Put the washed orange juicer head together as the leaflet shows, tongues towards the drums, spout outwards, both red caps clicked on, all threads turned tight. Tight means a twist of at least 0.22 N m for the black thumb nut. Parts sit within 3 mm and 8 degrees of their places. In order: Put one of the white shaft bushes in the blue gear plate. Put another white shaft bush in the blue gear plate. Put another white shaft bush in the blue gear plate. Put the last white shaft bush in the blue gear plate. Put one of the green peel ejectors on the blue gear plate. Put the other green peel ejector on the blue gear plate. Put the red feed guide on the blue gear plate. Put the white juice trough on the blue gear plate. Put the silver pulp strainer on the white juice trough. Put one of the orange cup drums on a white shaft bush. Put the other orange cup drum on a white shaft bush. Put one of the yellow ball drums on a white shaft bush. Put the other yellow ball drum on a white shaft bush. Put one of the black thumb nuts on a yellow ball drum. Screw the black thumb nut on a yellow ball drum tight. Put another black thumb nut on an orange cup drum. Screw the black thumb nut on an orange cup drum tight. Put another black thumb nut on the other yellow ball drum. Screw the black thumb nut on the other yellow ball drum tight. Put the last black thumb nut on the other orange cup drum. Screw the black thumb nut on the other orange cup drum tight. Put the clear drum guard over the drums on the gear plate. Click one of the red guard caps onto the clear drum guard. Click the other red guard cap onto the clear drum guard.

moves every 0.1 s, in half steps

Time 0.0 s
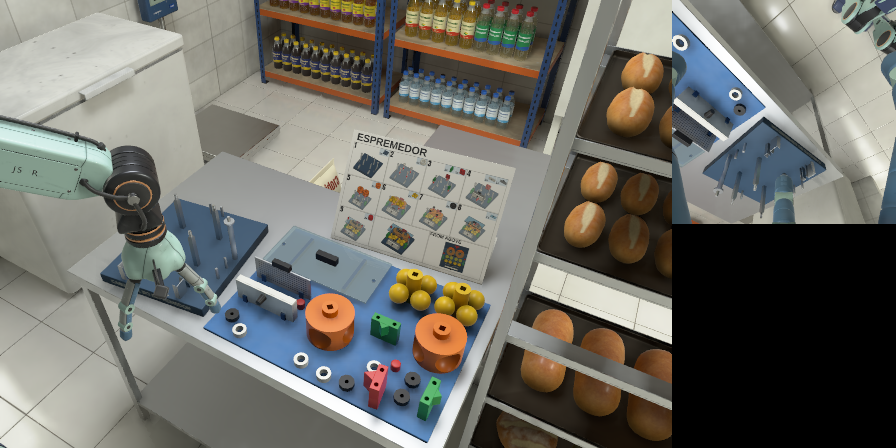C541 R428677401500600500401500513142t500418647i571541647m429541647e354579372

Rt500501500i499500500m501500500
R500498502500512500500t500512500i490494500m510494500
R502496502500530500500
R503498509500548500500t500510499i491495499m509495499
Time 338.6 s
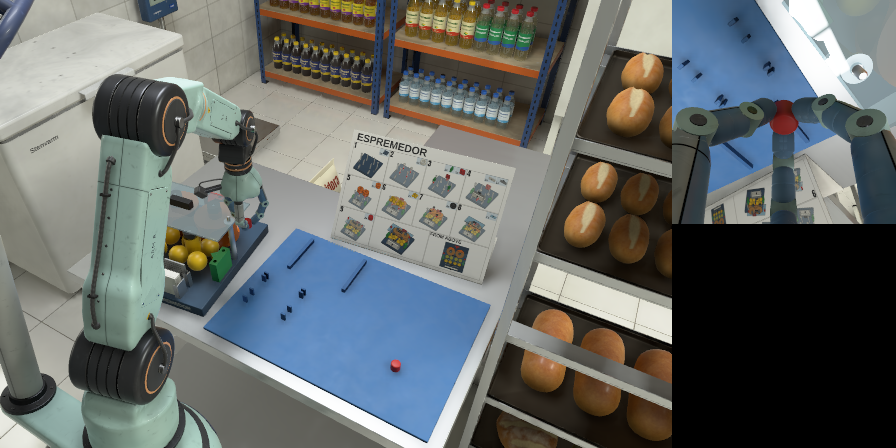C541 R445708491501600499507501600015t500485645i513508645m485508646e431598419

R434470556
R443488547
R464508530502502500500
R482522513
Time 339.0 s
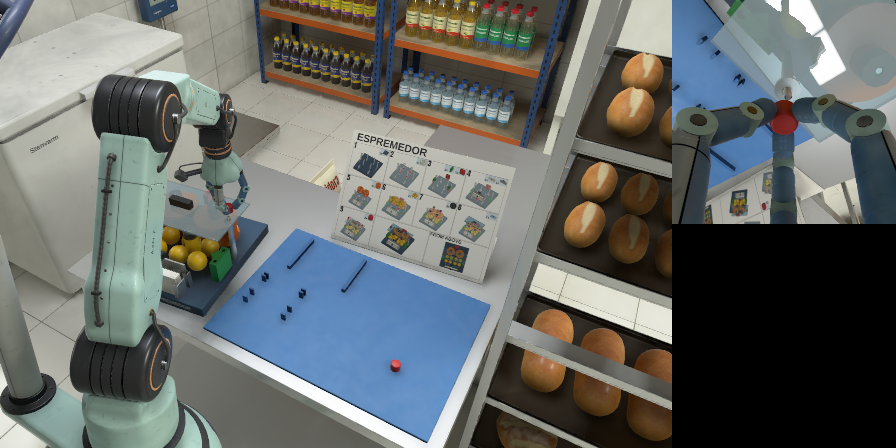C541 R434706500501600499509500600015t500485645i513508645m485508646e428601424

R493518505
hold
hold
hold
R498506498504500499500
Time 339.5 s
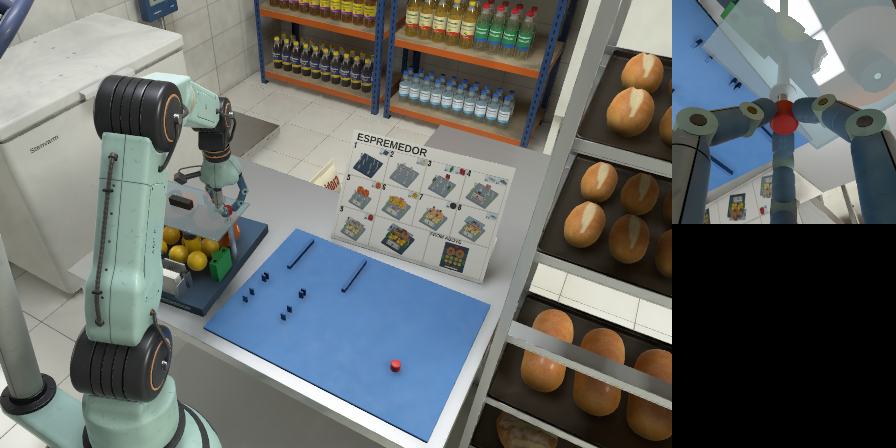C541 R434708500500600500509500600015t500485645i513508645m485508646e428602425

R498514498507500497500
R498514498
R500514500
R502514500
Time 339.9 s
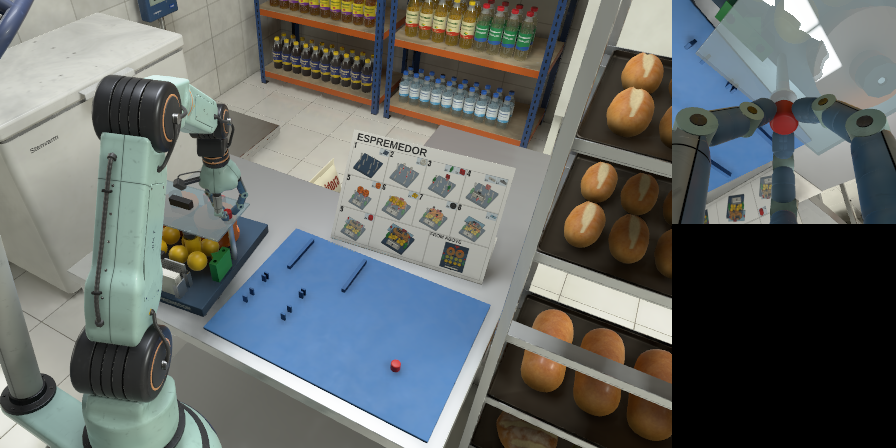C541 R434711500502600503509497600015t500485645i513508645m485508646e428601425

R502512500
R500510500
R500510500
R500512500i474484481m529485479
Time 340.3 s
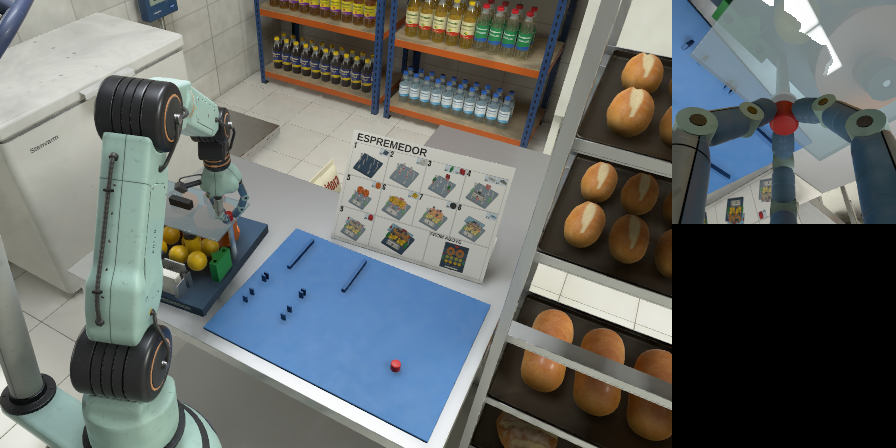C541 R434713500502600503509497600015t500485645i513508645m485508646e428602426

R500514500
R500516500
hold
R500516500t500521488i473484480m527485480
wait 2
R500510500
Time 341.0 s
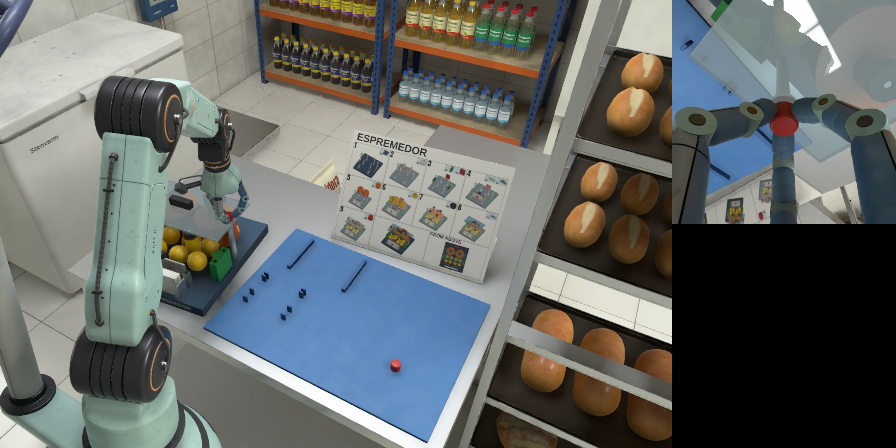C541 R434713500502600503509497600015t500485645i513508645m485508645e428602426

R500502500
R500498500
R500496500
R500496500
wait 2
Rt500511495i485491492m515492492
Rt500501500i499500500m501500500
